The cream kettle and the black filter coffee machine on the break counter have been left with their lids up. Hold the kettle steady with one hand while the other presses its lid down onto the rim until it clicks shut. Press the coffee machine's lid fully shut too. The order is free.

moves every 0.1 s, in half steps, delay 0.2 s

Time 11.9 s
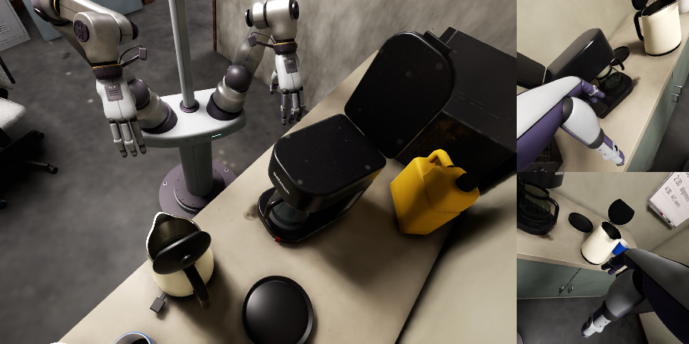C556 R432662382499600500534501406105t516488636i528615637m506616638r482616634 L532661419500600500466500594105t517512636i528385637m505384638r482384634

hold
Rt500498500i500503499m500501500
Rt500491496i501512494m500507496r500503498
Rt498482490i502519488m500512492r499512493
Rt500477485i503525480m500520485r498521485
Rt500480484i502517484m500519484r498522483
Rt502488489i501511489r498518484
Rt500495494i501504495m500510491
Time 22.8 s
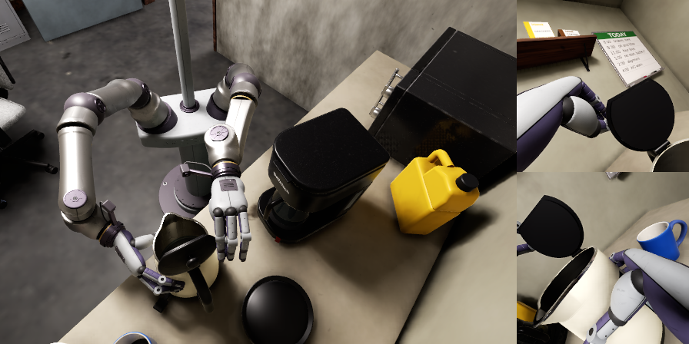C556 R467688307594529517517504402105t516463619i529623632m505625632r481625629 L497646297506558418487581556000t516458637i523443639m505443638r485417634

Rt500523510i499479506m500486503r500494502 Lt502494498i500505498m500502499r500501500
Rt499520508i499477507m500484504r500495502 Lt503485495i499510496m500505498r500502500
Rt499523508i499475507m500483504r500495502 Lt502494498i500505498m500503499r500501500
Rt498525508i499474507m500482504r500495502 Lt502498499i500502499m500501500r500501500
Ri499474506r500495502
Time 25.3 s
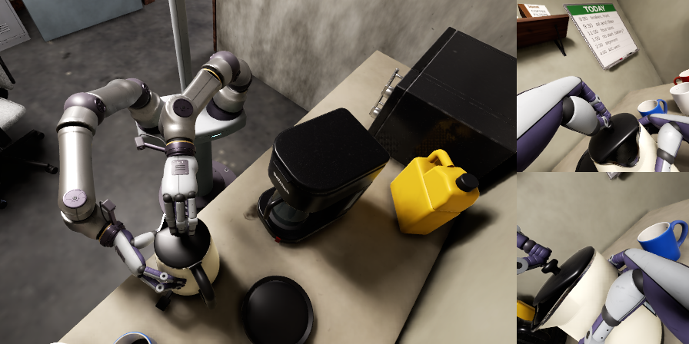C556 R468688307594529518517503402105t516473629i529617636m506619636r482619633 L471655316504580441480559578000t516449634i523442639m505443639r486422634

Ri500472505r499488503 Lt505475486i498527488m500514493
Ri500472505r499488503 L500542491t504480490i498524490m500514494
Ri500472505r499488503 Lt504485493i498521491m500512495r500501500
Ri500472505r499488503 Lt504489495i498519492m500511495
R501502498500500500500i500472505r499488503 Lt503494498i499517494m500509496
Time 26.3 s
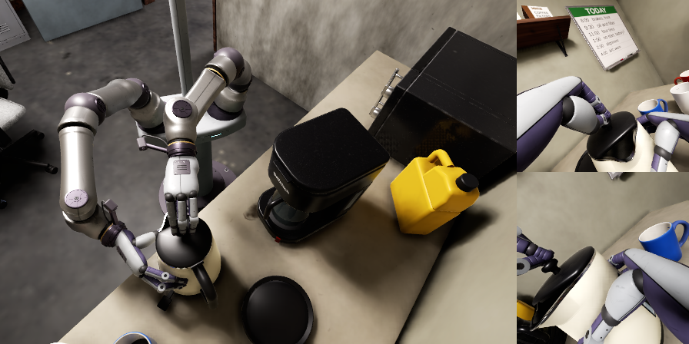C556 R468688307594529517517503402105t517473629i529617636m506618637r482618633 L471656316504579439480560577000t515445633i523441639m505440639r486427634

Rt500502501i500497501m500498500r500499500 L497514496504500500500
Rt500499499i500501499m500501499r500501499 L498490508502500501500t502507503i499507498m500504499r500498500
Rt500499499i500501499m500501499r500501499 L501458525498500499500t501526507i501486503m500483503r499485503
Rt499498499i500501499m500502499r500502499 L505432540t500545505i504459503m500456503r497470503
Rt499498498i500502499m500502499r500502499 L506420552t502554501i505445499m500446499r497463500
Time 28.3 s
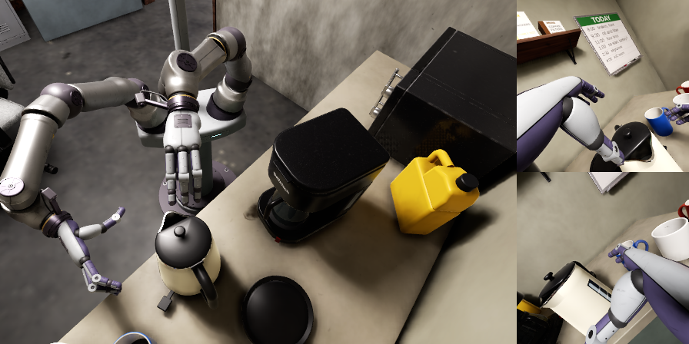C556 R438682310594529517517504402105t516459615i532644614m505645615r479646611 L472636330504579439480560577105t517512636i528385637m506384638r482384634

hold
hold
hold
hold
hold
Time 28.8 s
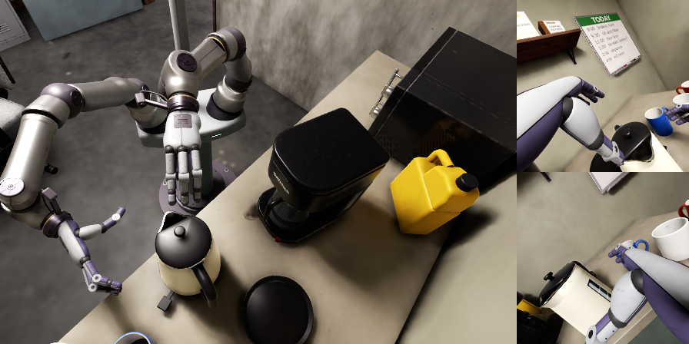C556 R438682310594529517517504402105t516459615i532644614m506645615r479646611 L472636330504579439480560577105t517512636i528385637m506384638r482384634

done
